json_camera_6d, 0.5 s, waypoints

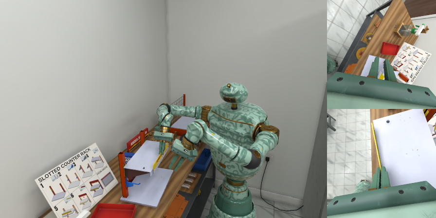R -13 259 1306, -13 98 -17, -96 -8 28, 2. L 45 265 1001, -49 84 22, -87 -48 -9, 15. Base. Camera 900, -3 -95 -31
{"right": {"position": [-0.013, 0.259, 1.306], "rotation": [-0.261, -0.204, -0.944, -0.956, -0.080, 0.282], "gripper": 0.002}, "left": {"position": [0.045, 0.265, 1.001], "rotation": [-0.028, 0.241, -0.970, -0.871, -0.482, -0.095], "gripper": 0.015}, "base": [0.000, 0.000, 0.000]}

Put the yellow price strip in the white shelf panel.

{"right": {"position": [-0.013, 0.262, 1.307], "rotation": [-0.261, -0.205, -0.943, -0.956, -0.080, 0.282], "gripper": 0.042}, "left": {"position": [0.045, 0.265, 1.002], "rotation": [-0.028, 0.241, -0.970, -0.871, -0.482, -0.095], "gripper": 0.015}, "base": [0.000, 0.000, 0.001]}
